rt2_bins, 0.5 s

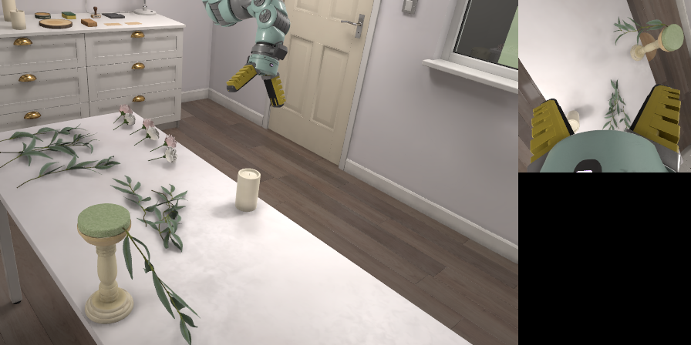R 285 -322 415, -11 -47 -88, -83 -44 34, 87. Camera 323 -1352 773, -1 88 -47, 99 6 11

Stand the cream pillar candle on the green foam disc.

0 132 163 116 99 116 69 1
